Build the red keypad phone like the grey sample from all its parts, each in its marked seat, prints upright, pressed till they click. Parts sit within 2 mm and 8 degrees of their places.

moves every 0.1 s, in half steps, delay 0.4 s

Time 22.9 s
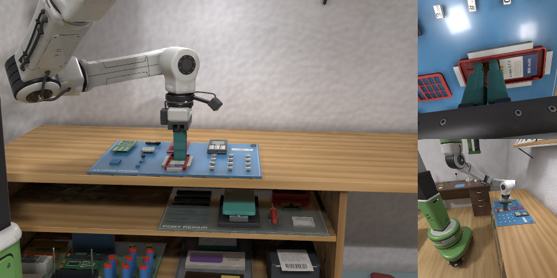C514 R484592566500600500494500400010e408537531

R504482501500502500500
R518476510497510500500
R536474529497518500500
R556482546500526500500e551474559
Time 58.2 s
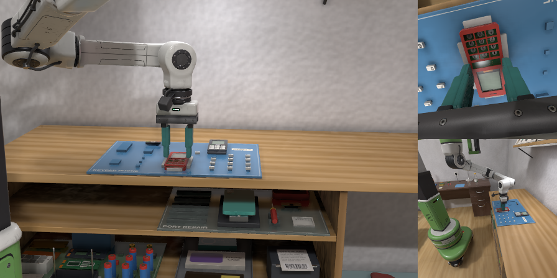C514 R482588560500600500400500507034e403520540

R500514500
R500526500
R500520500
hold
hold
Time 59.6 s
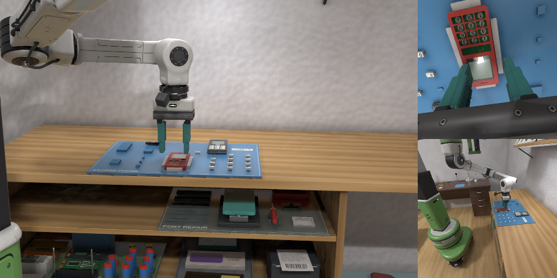C514 R478586570500600499400500505048e402517540

R458502597501494501500
R465508579
R474516556500496500500
R487522530
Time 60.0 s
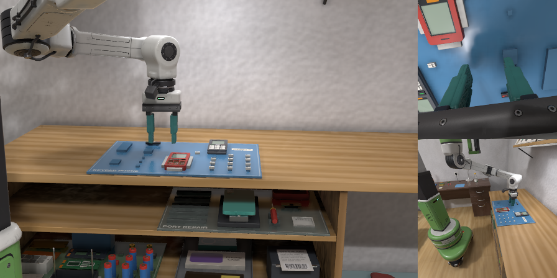C514 R469586591500600500400500501048e403514543

R496520510
R500512500
hold
hold
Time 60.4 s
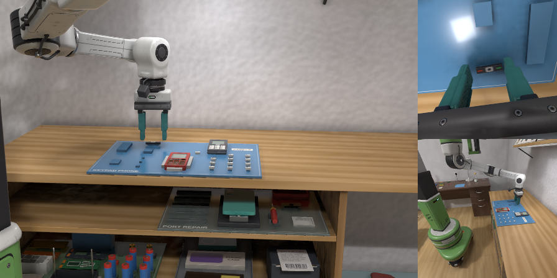C514 R463590604500600499400500498048e407514546

hold
R500500500500500500497
hold
hold
hold
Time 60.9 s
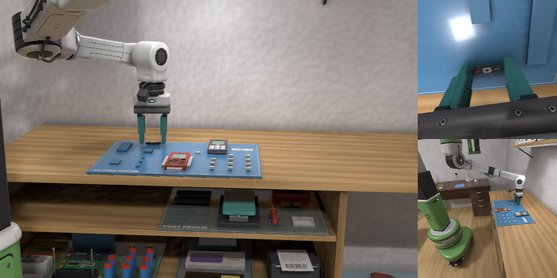C514 R463591604500600499400500498048e407515546

R500500500500500500497
hold
R500500500500500500497
hold
R500500500500500500497
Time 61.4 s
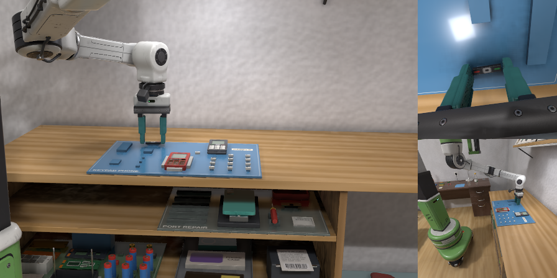C514 R463591604500600499400500498042e407515546

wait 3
R506484486
R512470469501502501500e483482494
R522472445503504500500e478486488
R532486424500504500500e478498483
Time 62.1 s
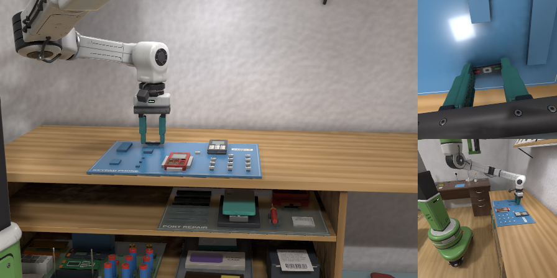C514 R463591604500600499400500498040e407515546

R538494413499504499500e482510481
R538498410499504499500e486512483
R538500410500504500500e490512487
R538500410500504500500e496512490
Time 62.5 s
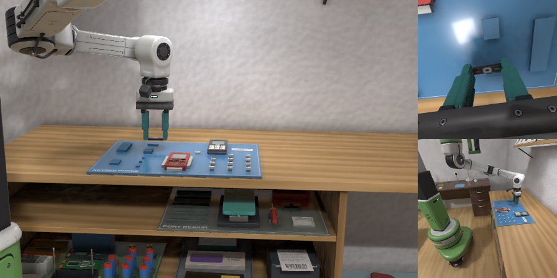C514 R467586594500600500400500500040e403513543

R538500413499506499500
R537500414
R529506430500504500500
R522510448
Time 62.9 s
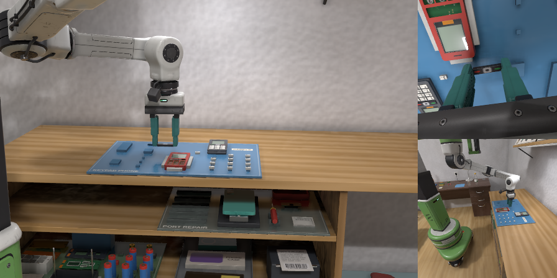C514 R475586575500600501400500503040e401516540

R512508472
hold
R500500500497500500500
hold
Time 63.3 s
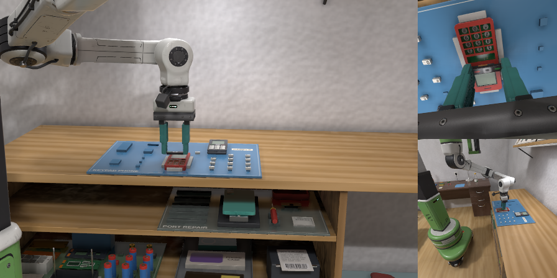C514 R482587560500600501400500506040e402520539

hold
R500500500515502504500
R500500500531500509500
R500502500524500507500
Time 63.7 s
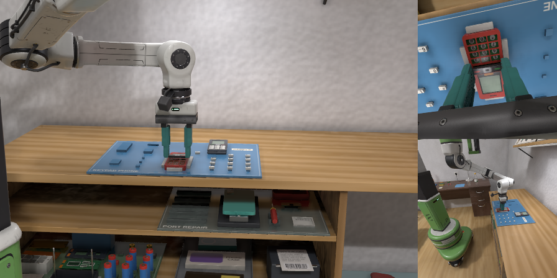C514 R482588559500600500400501506040e402520539

R500504500
hold
R503502497
R501502499492500497500
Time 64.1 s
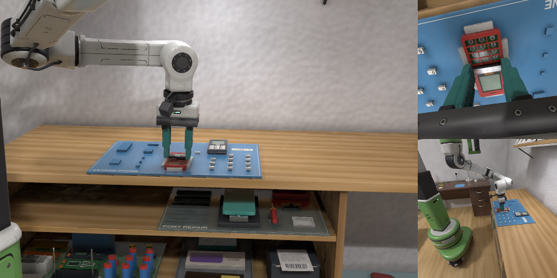C514 R482588559496599514400496506040e403520540

R500502500483500494500e496496499
R500504500480500494500
R499504501482500495500
hold
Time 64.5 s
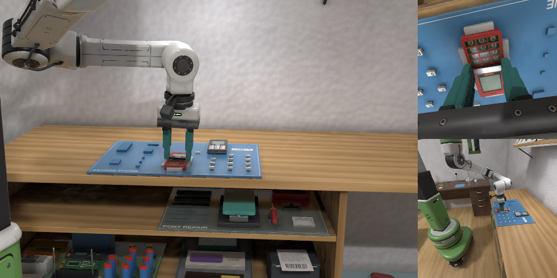C514 R482589559497599512400496506040e403520540

R500500500
hold
hold
hold
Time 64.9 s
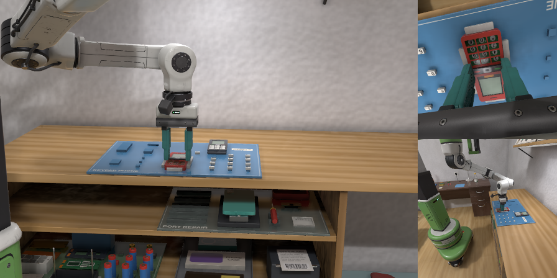C514 R482590559500600500400500506040e403520539

R500500500500500500505
hold
R500498500
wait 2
R500500500
R500496500
R500490500
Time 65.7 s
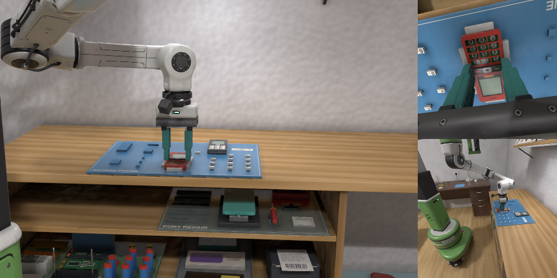C514 R482589559500600500400500506045e403520539

R499488499500500500480
hold
hold
hold
hold
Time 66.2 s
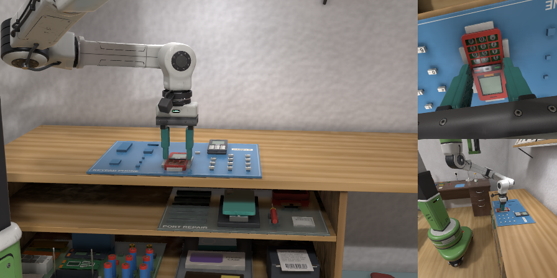C514 R482588559500600500400500506045e402519540

hold
R500504500
R500516500
R500518500
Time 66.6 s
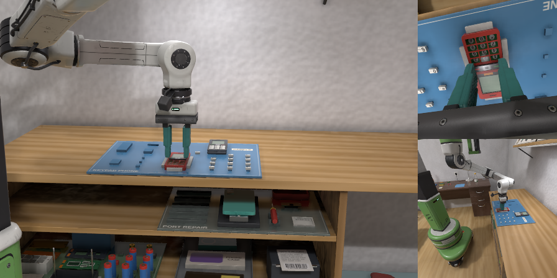C514 R482588559500600500400500506025e402519539

hold
hold
R500500500500502500494
R506488500
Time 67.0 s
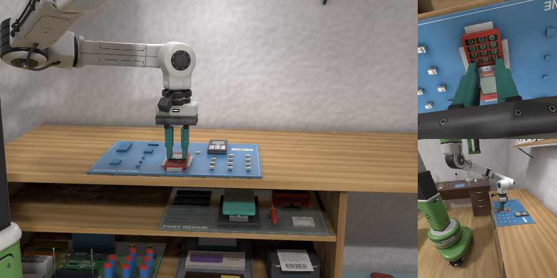C514 R482589559500600500400500506025e402520539

R525484503500500500500
R549484508
R573490512
R589494514e583506551
R597498517e591502551
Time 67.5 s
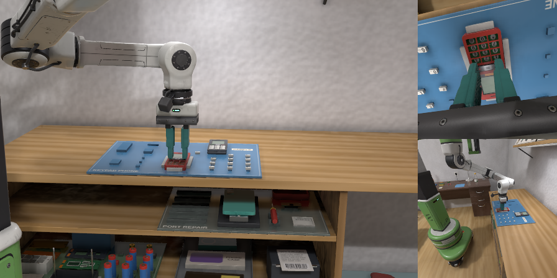C514 R484587559500600500400500507019e404520541

R595500517500498500500
R578508511
R556516509
R528520506
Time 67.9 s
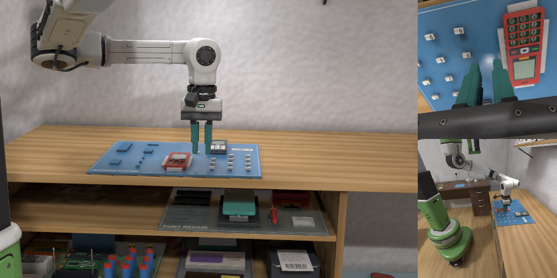C514 R502586562500600500400500507019e420521551

R510520502
R500512500
R500504500
hold
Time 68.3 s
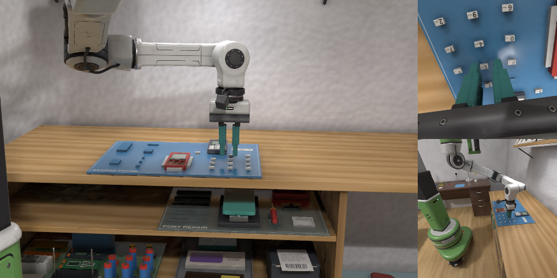C514 R514589564499600499400499506019e433524554

hold
R500500500500500500497
R500500500500500500496
hold
R500498500
hold
R500498500500500500497
hold
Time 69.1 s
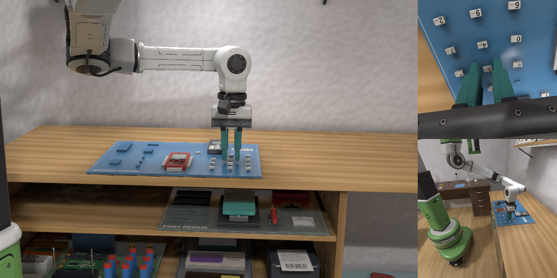C514 R514591564500600500400500506019e433525554

R500500500500500500497
hold
hold
R500500500500500500496
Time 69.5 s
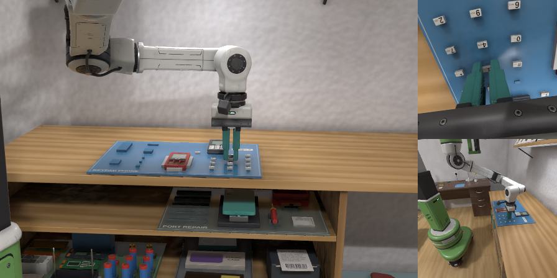C514 R514591564500600500400500506012e433524554

R500500500500500500508
hold
hold
hold
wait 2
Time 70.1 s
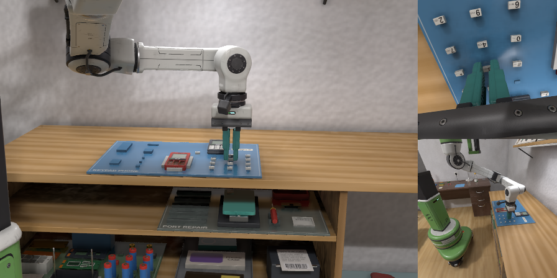C514 R514591564500600499400500506012e433524554

R487484496
R470472492
R444474488e444482488
R424488482500502500500
R413496479
R413498479
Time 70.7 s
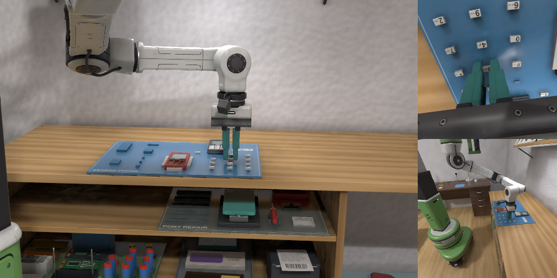C514 R511588564500600500400500506012e430523554

R413498479
R415500479e424482454
R431506483
R449510488
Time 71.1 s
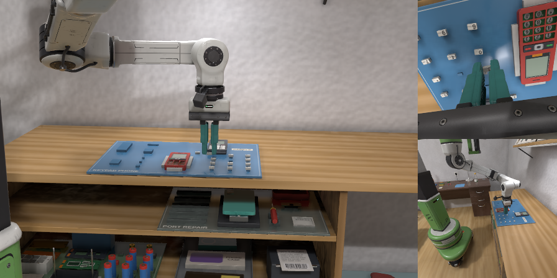C514 R497586560500600500400500507012e413521546

R473508493
R490502498
hold
hold
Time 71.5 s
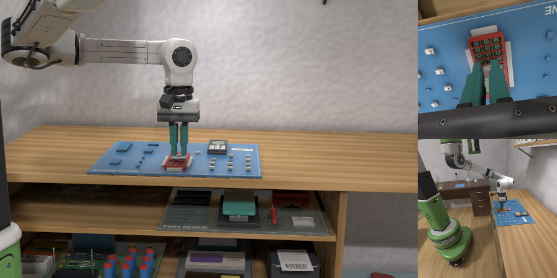C514 R481587556500600500400500507012e400519537

hold
R500506500
R500510500
R500508500
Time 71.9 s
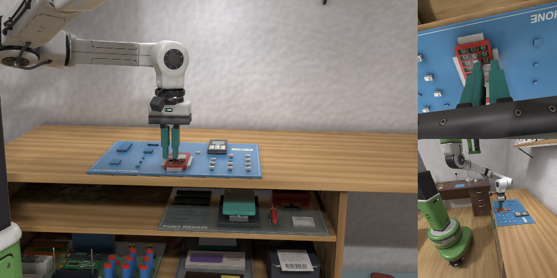C514 R478588556500600500400500507012e399519536

hold
hold
R500500500500500500510
R500500500500500500508
hold
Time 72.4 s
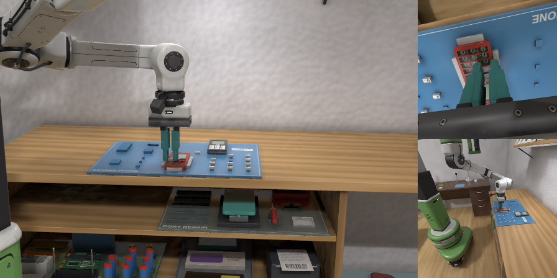C514 R478589556500600500400500507012e399520536

hold
R503498500
R510492499
R518488499
R517494497
R513502499
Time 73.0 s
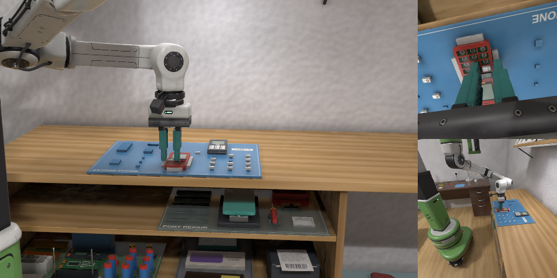C514 R478589556500600500400500507020e399520536

R506512500
R501516501
R500512500
hold
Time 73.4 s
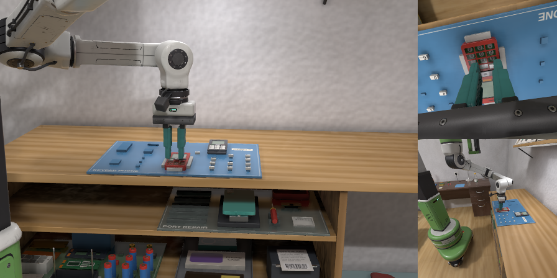C514 R481588556500600500400500507020e401520538

hold
R500498500
R504488499
R524482493
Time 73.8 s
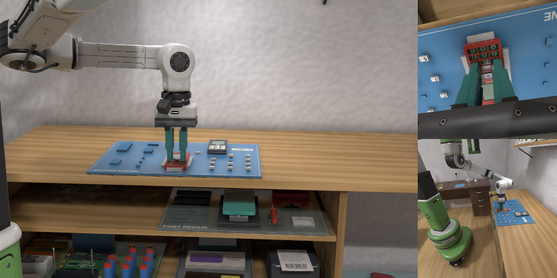C514 R482589556500600500400500507020e402521538

R547484488500498500500e538502530
R571492481500494500500e562512541
R588496479500494500500
R597498476500494500500
R597500476500494500500
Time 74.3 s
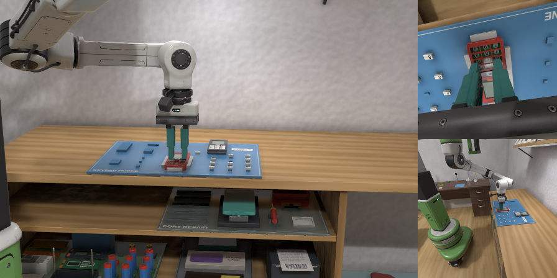C514 R487587554500600500400500506020e405521541

R597500476500492500500
R594500476501492499500e594516525
R577508481
R555518485500498500500
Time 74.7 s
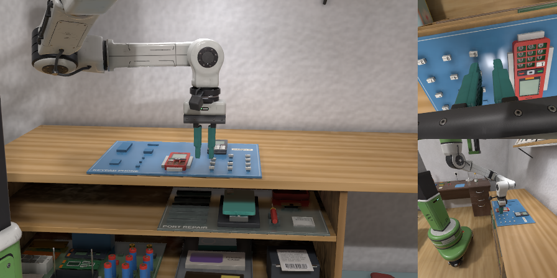C514 R504586550500600500400500502020e424526550

R528520492500498500500
R509518497
R500512500
hold
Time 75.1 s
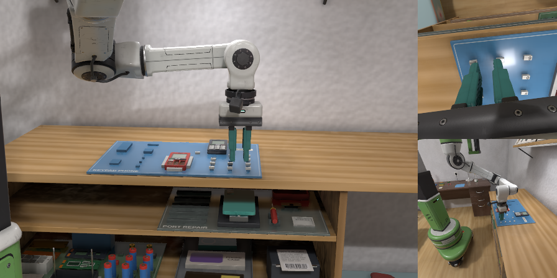C514 R521587546500600500400500498020e440530553

hold
hold
hold
R500500500500500500497
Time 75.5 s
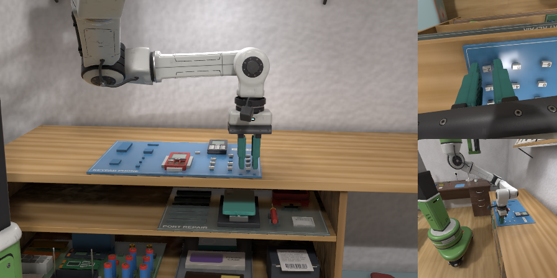C514 R524591545500600500400500497020e442531553

R500500500500500500496
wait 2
R500498500500500500497
hold
R500500500500500500497
hold
